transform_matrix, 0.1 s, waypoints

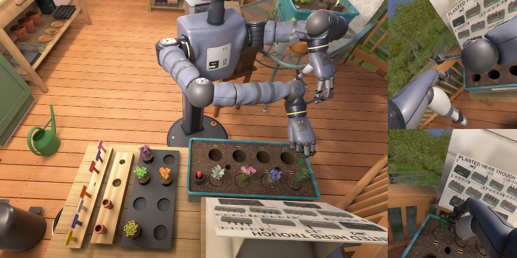R 667 64 1089, 37 19 -91, 84 -49 24, 0, tips 16 40 124, 24 53 125, 7 53 125, -10 43 56, -22 42 51. L 485 170 1192, 0 0 -100, -100 0 0, 96, tips 15 12 123, 21 -106 124, 4 -106 125, -13 -107 122, -28 -104 102. Base. Camera 805 -456 1699, -51 26 -82, 41 91 4
right matrix: 0.397 0.841 0.369 0.667 0.852 -0.487 0.193 0.064 0.342 0.238 -0.909 1.089; gripper: 0.000; thumb: 0.016 0.040 0.124; index: 0.024 0.053 0.125; middle: 0.007 0.053 0.125; ring: -0.010 0.043 0.056; little: -0.022 0.042 0.051
left matrix: 0.000 -1.000 -0.001 0.485 -1.000 0.000 0.000 0.170 0.000 0.001 -1.000 1.192; gripper: 0.096; thumb: 0.015 0.012 0.123; index: 0.021 -0.106 0.124; middle: 0.004 -0.106 0.125; ring: -0.013 -0.107 0.122; little: -0.028 -0.104 0.102
base: 0.000 0.000 0.000

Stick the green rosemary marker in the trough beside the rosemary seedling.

right matrix: 0.375 0.853 0.363 0.668 0.862 -0.465 0.202 0.070 0.341 0.238 -0.909 1.043; thumb: 0.017 0.052 0.119; index: 0.023 0.048 0.123; middle: 0.006 0.047 0.123; little: -0.021 0.040 0.052
left matrix: 0.000 -1.000 -0.001 0.484 -1.000 0.000 0.000 0.170 0.000 0.001 -1.000 1.191
